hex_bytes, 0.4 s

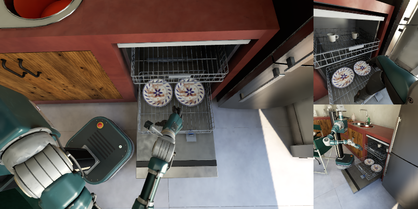R 27 780 171, -27 87 42, 76 -8 65, 96, tips 15 -12 123, 21 106 124, 4 106 125, -13 107 122, -28 104 102. Camera 1449, -2 96 28, 100 2 0

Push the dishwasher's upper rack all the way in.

889AA9AA2767B53890000800800800800800800800800800800800800800800800
